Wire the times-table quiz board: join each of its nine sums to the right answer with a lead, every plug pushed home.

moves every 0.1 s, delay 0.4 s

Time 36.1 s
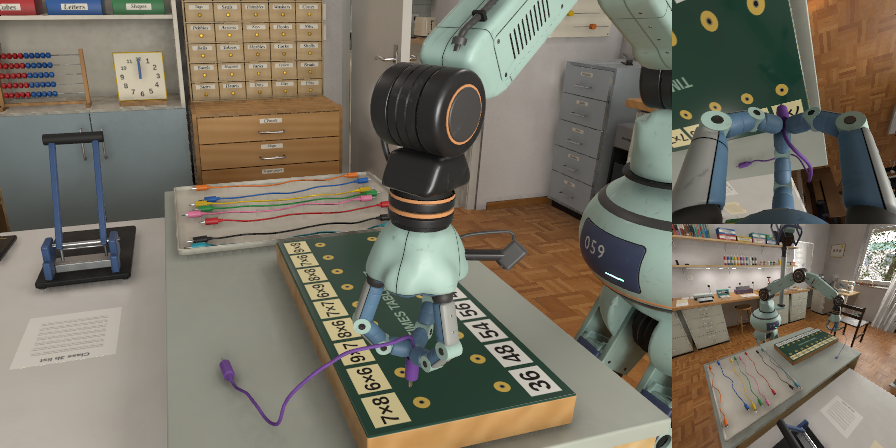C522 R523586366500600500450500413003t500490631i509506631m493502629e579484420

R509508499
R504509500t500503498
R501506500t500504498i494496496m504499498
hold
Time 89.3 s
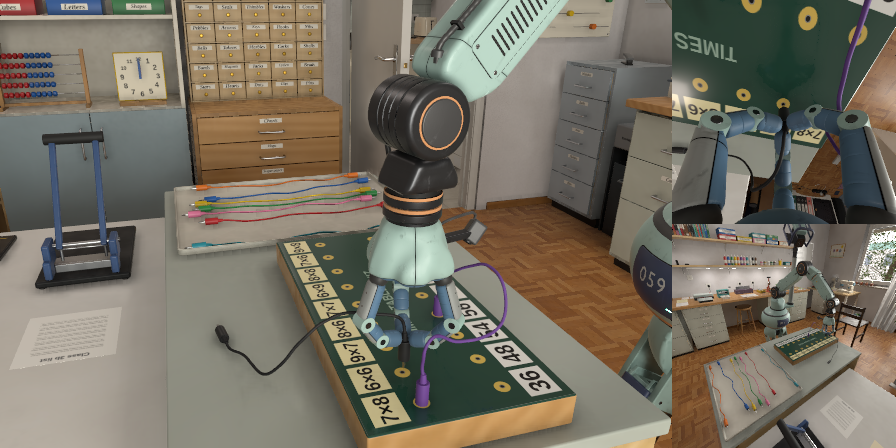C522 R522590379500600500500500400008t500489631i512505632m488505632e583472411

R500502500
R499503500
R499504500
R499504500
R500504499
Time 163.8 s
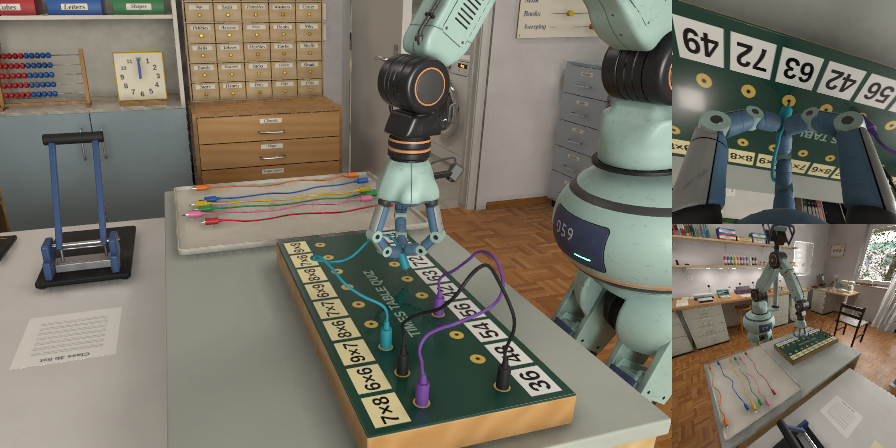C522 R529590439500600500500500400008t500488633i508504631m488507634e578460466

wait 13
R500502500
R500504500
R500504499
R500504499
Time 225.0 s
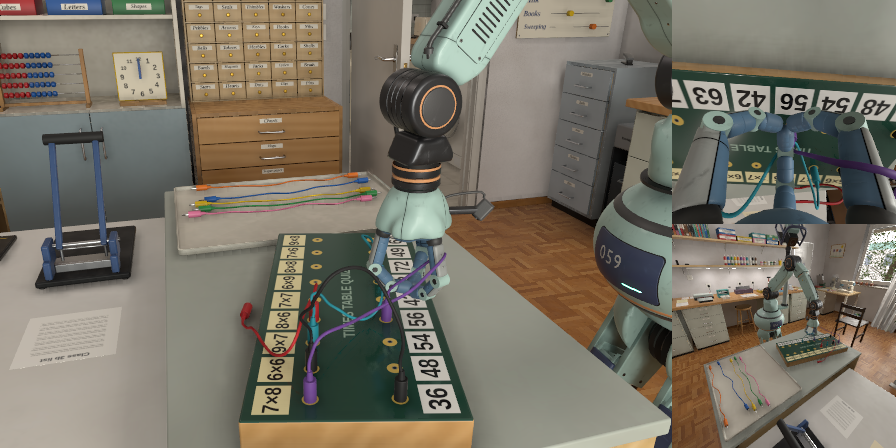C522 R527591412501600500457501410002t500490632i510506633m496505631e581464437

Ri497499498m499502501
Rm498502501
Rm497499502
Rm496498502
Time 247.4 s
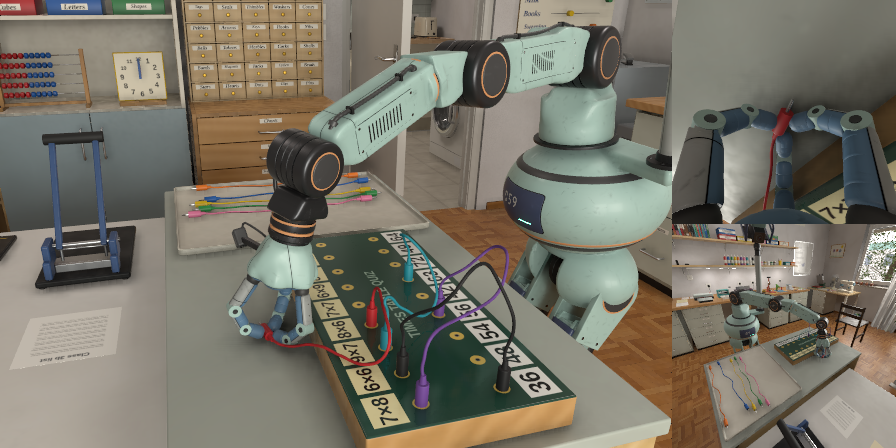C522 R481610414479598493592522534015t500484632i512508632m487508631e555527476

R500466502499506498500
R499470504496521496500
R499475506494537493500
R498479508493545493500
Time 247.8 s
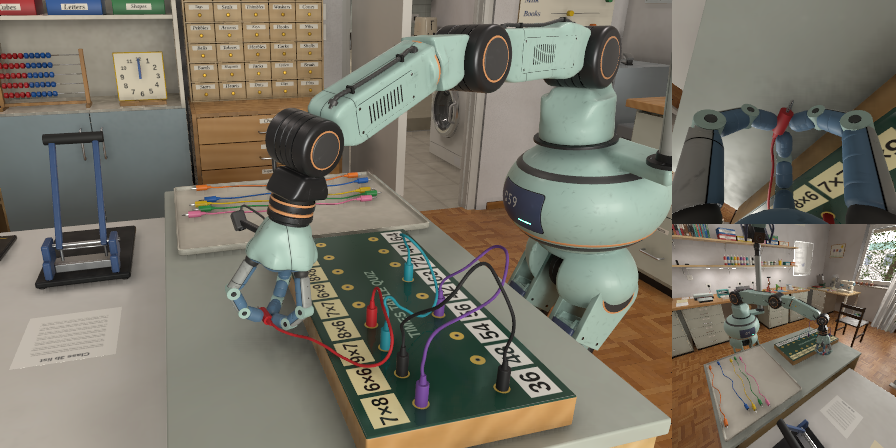C522 R481604413479598493591522534015t500484632i512508632m487508631e555521476

R498481509493546494500
R498484513493547494500t500503499m500497500
R497491517494548493500
R496497520495547493500
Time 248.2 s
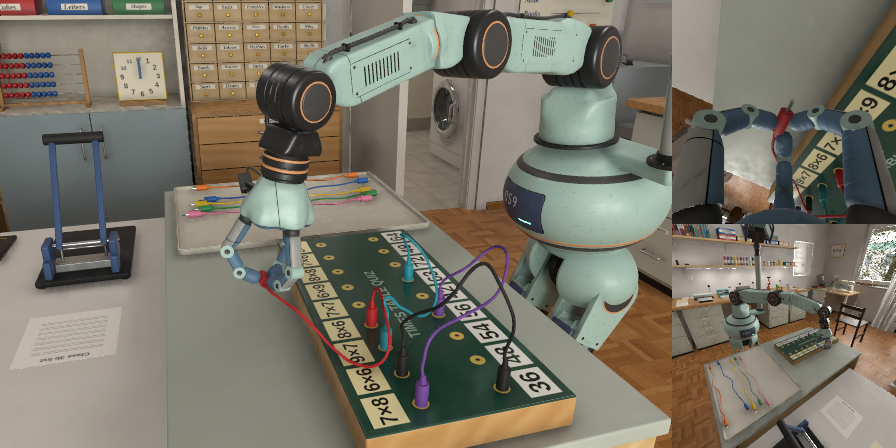C522 R480589415484598494599516503015t500484632i512508632m487508631e555518477

R495502522496547493500
R496503522497547494500
R496506521498545494500
R497512516499533496500
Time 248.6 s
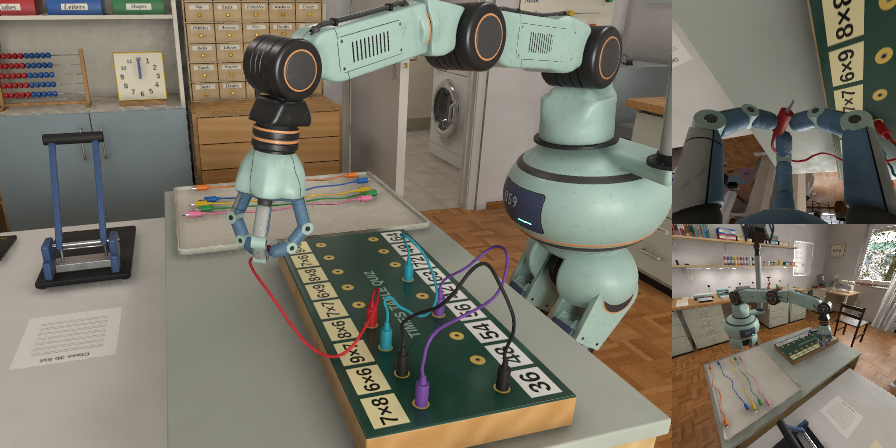C522 R479583420489599494577505437015t500484633i512508632m487507632e553514480

R498520511500520498500
R499531506500510499500
R499538502500503501500
R499535499
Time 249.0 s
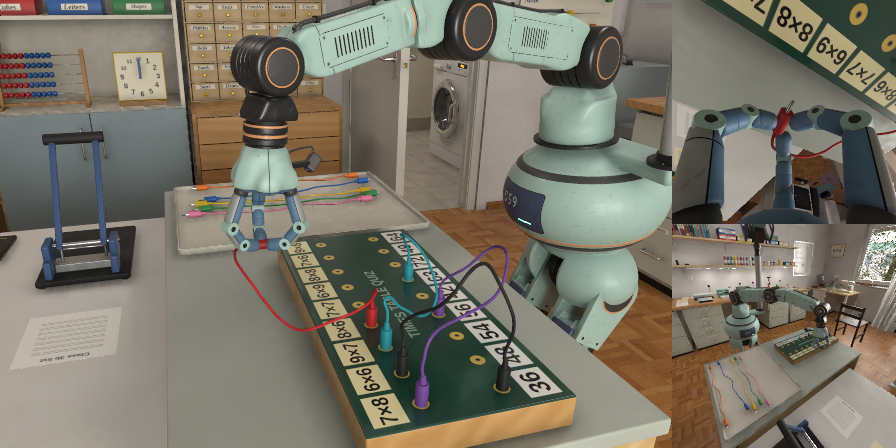C522 R477584430495600495518496402015t500484633i512508632m487507632e550511485

R500527499500499502500
R500515500
Ri497498498m503499498
R500500500
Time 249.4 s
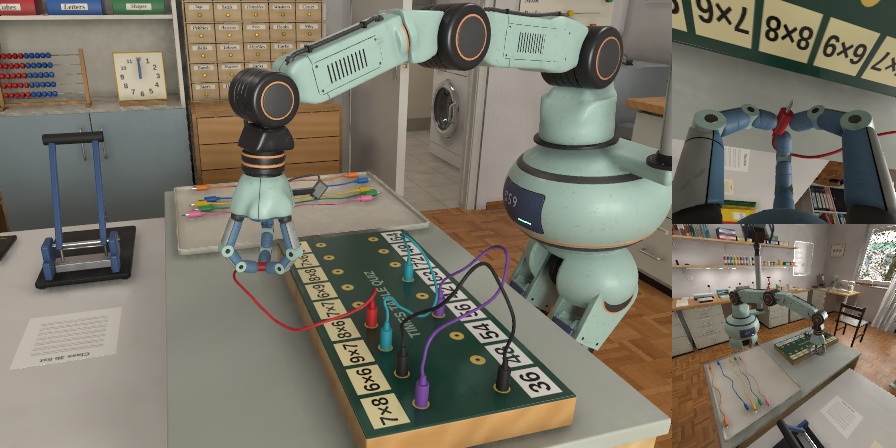C522 R477597433496600496499496400015t500484633i512508632m487507632e548515486

hold
hold
hold
hold
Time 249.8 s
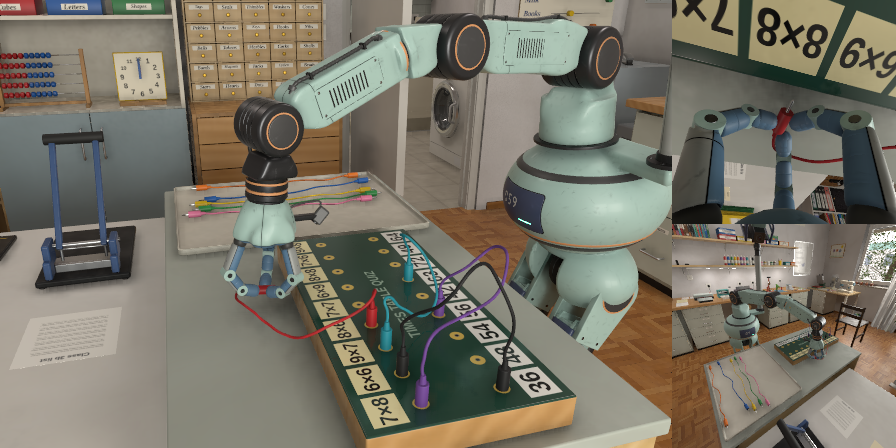C522 R477604433494600496499496400015t500484633i512508632m487507632e548518485

hold
hold
hold
hold
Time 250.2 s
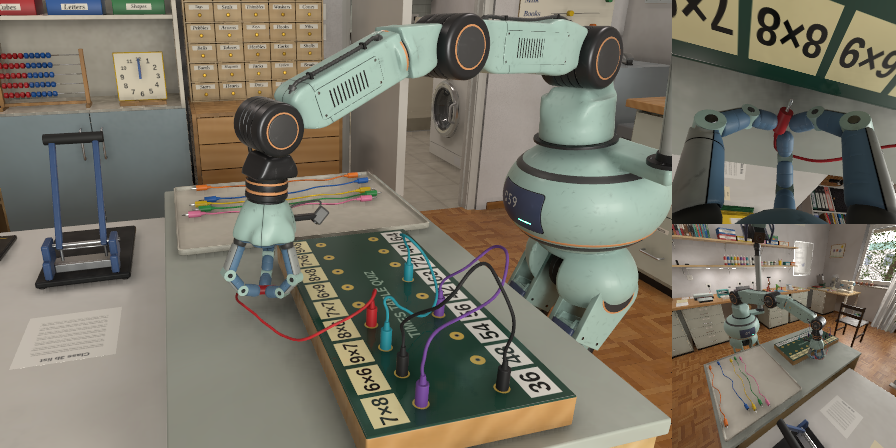C522 R477604433494600496499496400014t500484633i511508632m488508631e548518485

hold
hold
hold
hold
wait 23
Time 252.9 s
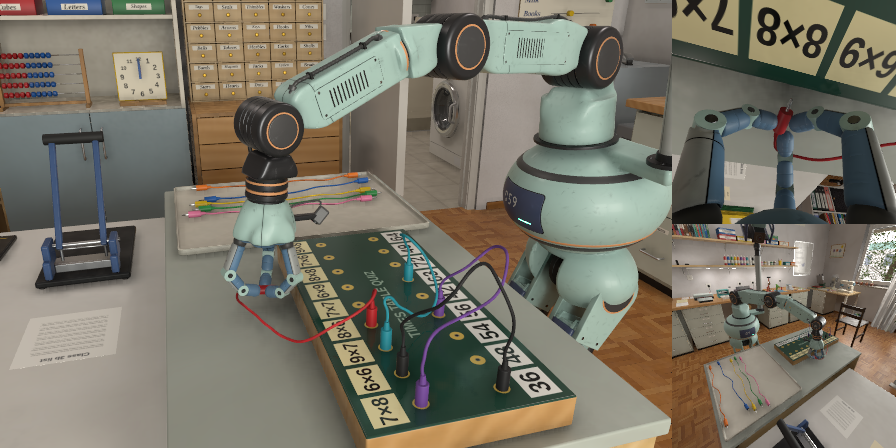C522 R477604433494600496499496400013t500484633i511508632m489508631e548518485

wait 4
R493500498498500503500
R486501497496500505500
R481504496494500507500
R480508495494500509500
R486511496496500507500
R493513498
R497509499499500501500
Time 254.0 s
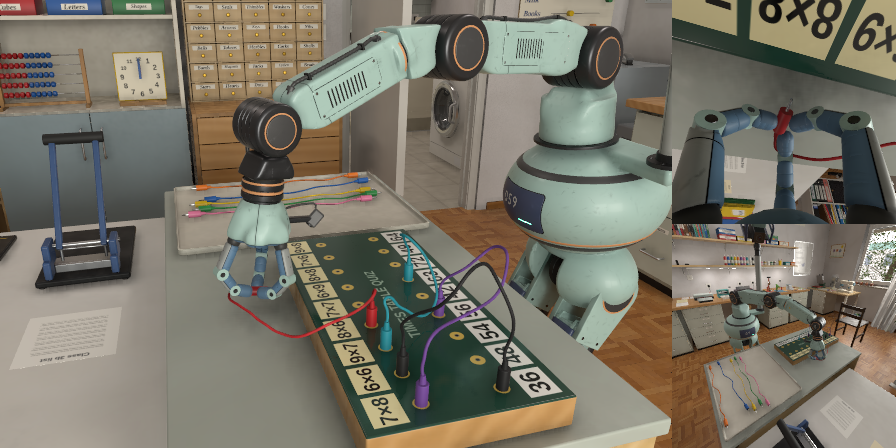C522 R473605432489599492500492400013t500484633i511508632m489508631e548518486

hold
Ri499498499m501498499
hold
R500500500
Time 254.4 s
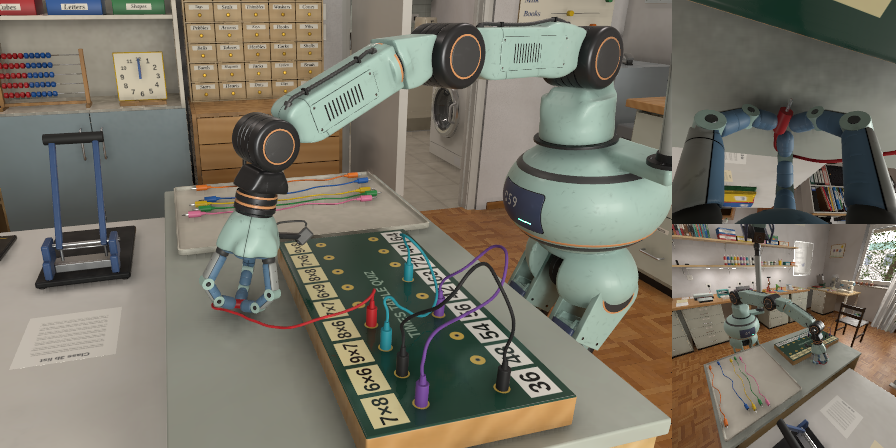C522 R468609430482597487501487401013t500484633i511508632m489508631e547522486

hold
Rt500501499i501499500m499499500
Rt500497500i505501501m495501501
Rt500495500i507503501m493502501
Rt500495500i507503501m493502501
hold
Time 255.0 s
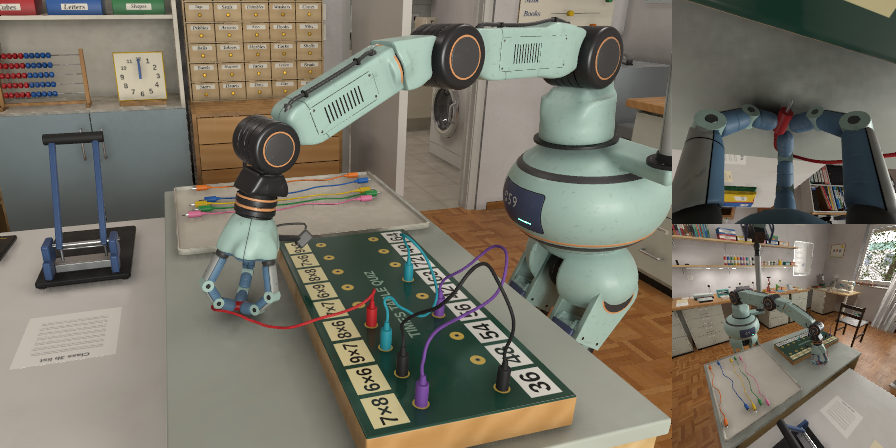C522 R467610430481597487501486401013t500484632i511508632m489508631e547522486

Rm498501500
hold
hold
hold
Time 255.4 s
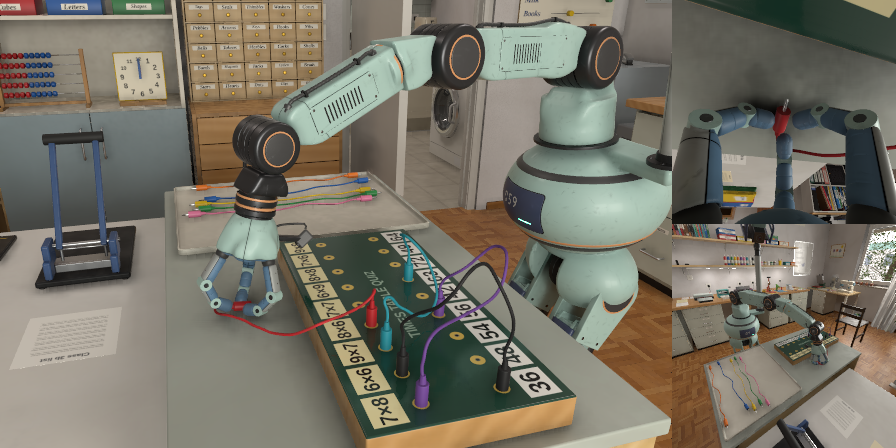C522 R467610430481597487501486401024t500480632i517510633m483510632e547522486

R500499500
R500493500
R500486500
R501481500501500499500
R501480500501499499500
R501483500502491501500
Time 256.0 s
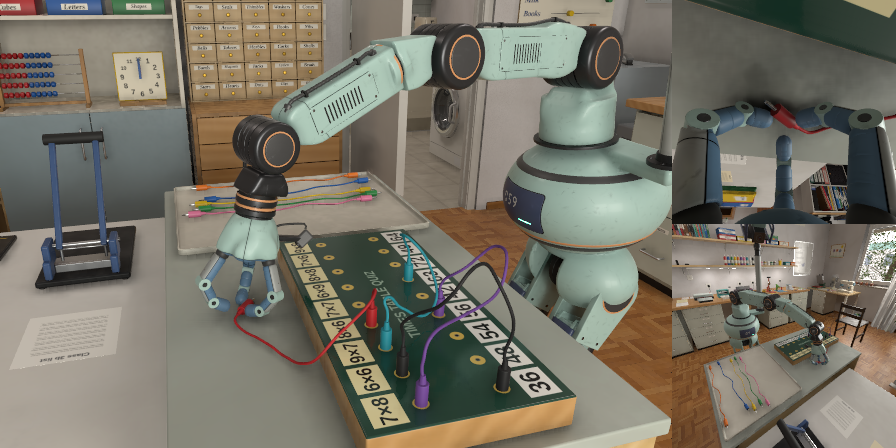C522 R467609430481597487501486401028t500478632i519511633m481511632e547522486

R501489500504484501500
R501494499503487501500
hold
R500499500
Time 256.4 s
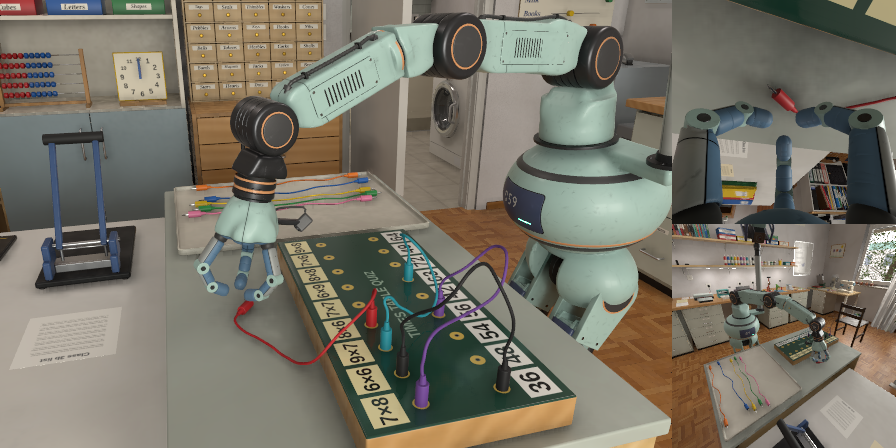C522 R467602430482597487501487401028t500478632i519511633m481511632e547517487

hold
hold
R501501501500502499500
R503500502500504498500
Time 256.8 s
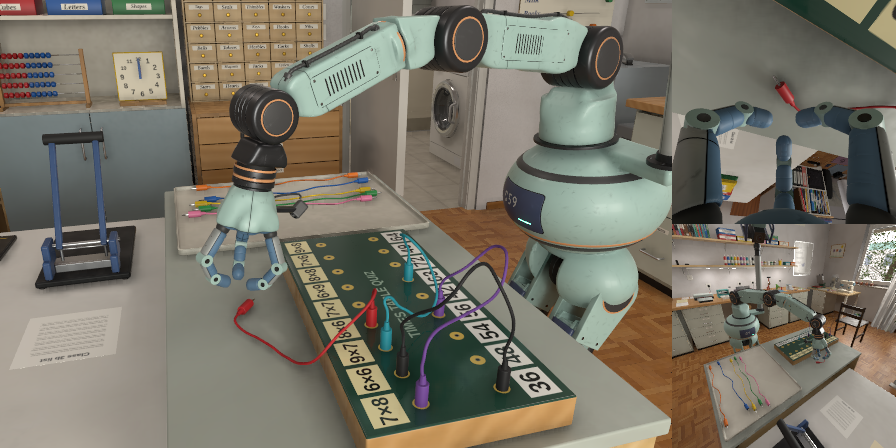C522 R468599430482598488518491402028t500478632i519511633m481511632e548515487

R502500502
hold
hold
hold
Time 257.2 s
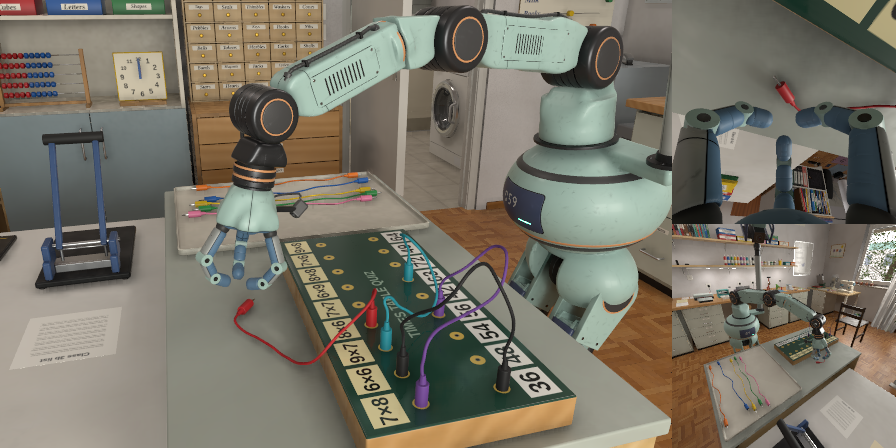C522 R468599430483598488516491402028t500478632i519511633m481511632e548515487

R500507500502500500500
R500513500504500500500
R500517500504500500500
R500517500503500500500
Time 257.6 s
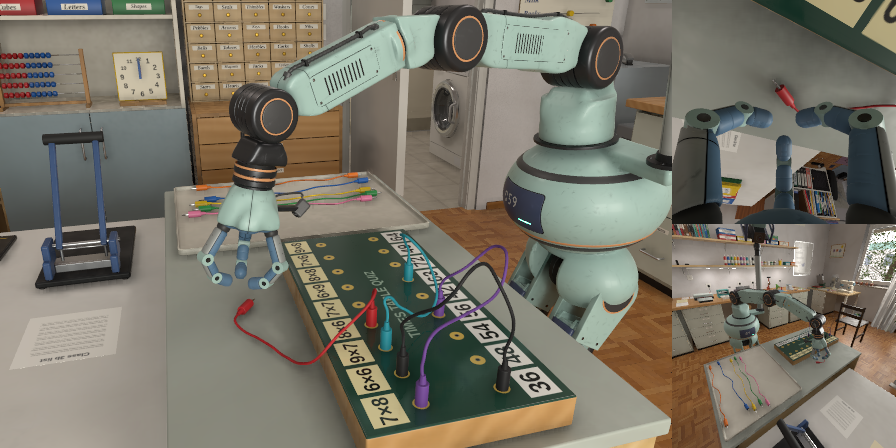C522 R468599431484598488514490401028t500478632i519511633m481511632e548515487

R500516500502500500500
R500514500
R500511500500500501500
R500508500500500502500
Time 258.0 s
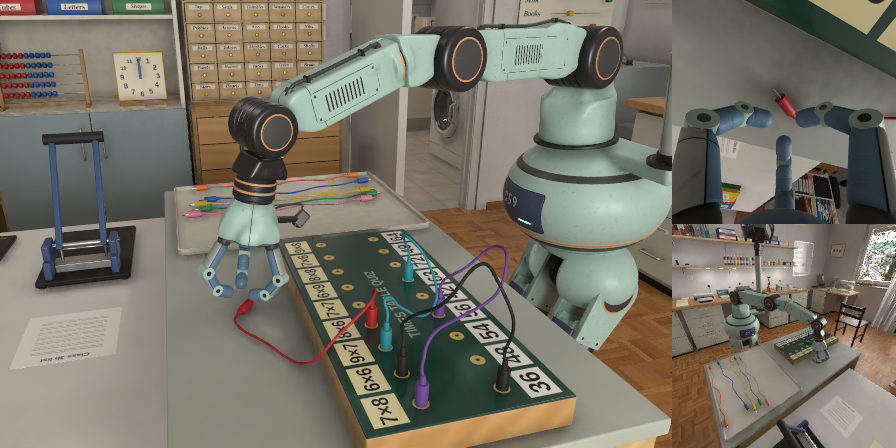C522 R469604431484598492514495401028t500478632i519511633m481511632e548523485

R500504500
hold
hold
hold
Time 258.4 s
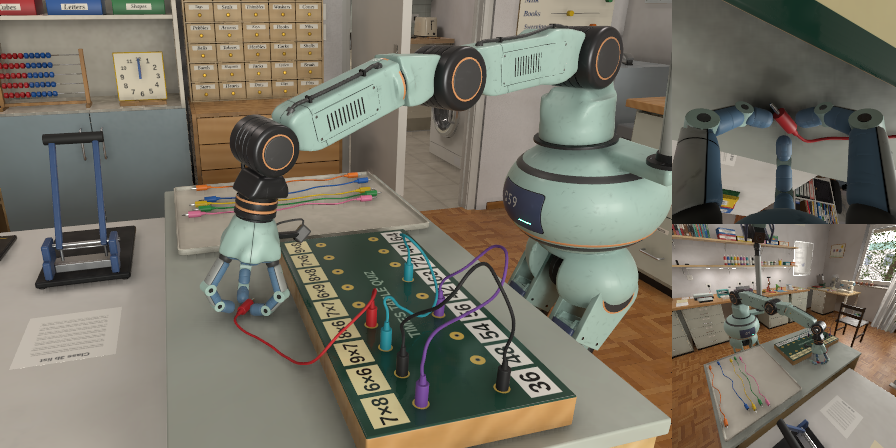C522 R469610431483598494514497401028t500478632i519511633m481511632e548530485

R498502499
R497503498
Ri501500502
hold
hold
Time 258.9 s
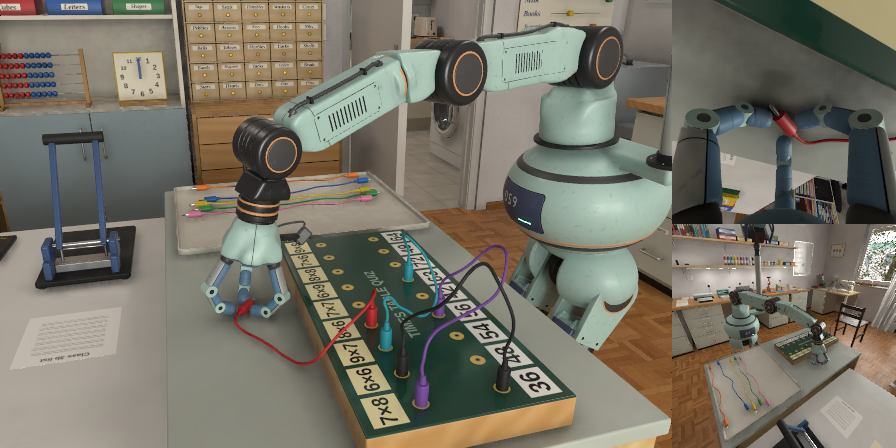C522 R469610431482598494514497401027t500478632i518511632m481511632e548528485

Rt500505500i497499501m504498500
hold
Ri497499501m504498500
Rt500499500i501501501m504497500
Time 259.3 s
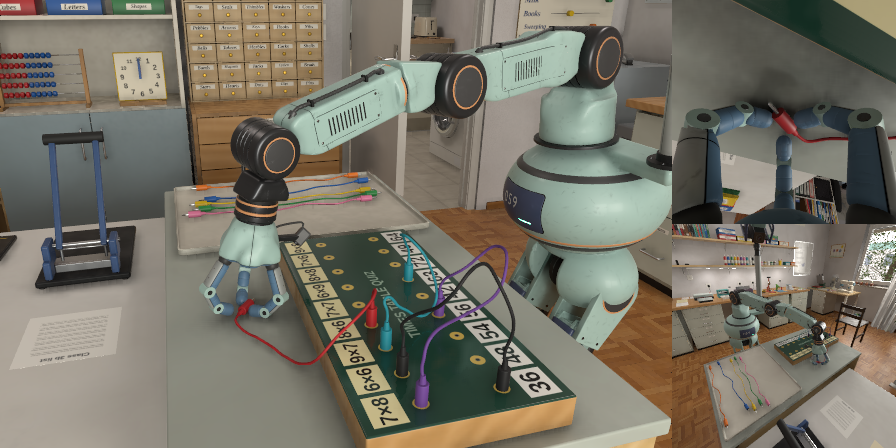C522 R468611430482598494514497401027t500478632i518509631m481511632e548533485

Rm504497500
Rm504497500
Rm504498500
R499502500t500501500i500500501m501500499
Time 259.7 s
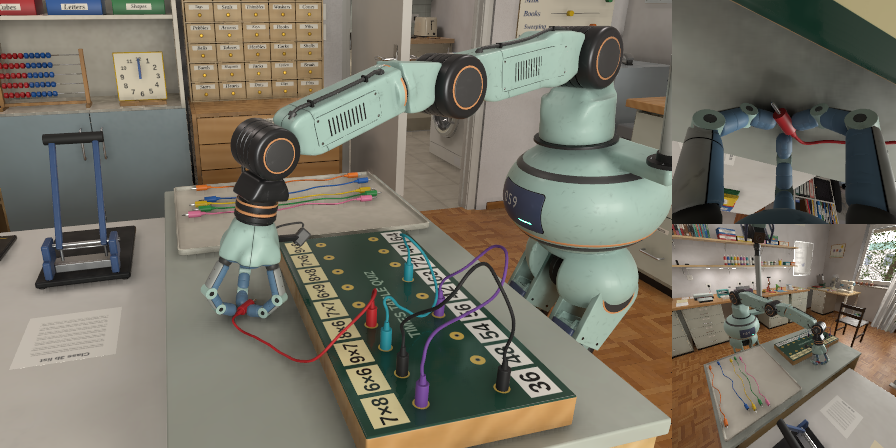C522 R468611430482598494514497401019t500482633i515509631m485509632e548533485

Rt500503499i498499500m503499498
hold
Rt500503499i497499500m503499498
R499503501
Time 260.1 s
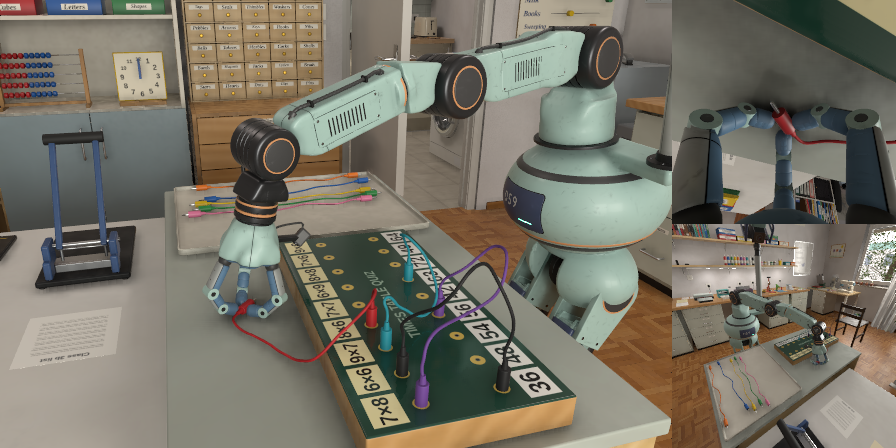C522 R468611430482598494514497401018t500481632i516509631m489506633e548533485

R499504501
hold
R499502501
R499501501
